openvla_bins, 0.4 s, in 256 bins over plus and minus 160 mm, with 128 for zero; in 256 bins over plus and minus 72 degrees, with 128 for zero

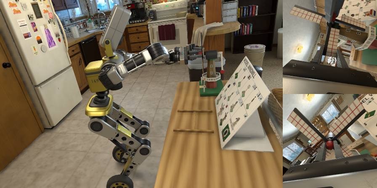R 364 -251 1248, 96 -7 -27, -10 83 -55, 25. L 413 -282 1353, 58 19 -79, 17 92 34, 39. Base. Camera 624, -16 -89 -43

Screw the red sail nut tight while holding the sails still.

128 128 127 141 127 125 43 128 128 128 128 128 128 64 128 128 128
